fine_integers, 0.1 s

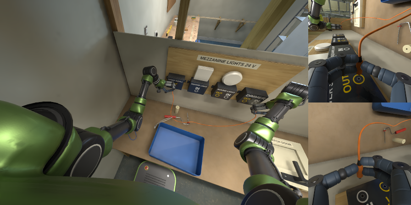R 631 -517 341, 5 34 -94, -5 94 34, 3, tips 0 -11 127, 12 9 130, -12 10 131. L 661 33 357, 6 -94 -34, 6 34 -94, 4, tips 0 11 126, 12 -10 129, -12 -11 130. Base. Camera 103 21 943, 56 17 -81, 29 -96 0
63057,-51691,34100,-574,30370,5372,345,0,-1074,12662,1151,922,13000,-1151,1040,13084,66086,3281,35705,233,25016,-17489,375,0,1073,12627,1151,-954,12948,-1152,-1070,13027,0,0,0

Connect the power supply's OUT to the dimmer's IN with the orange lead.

63041,-51692,34119,-576,30371,5373,0,0,421,11620,1151,-374,12218,-1151,-424,12239,67129,3257,35788,205,25006,-17469,0,0,-298,11732,1151,337,12218,-1152,307,12236,6,-4,-1
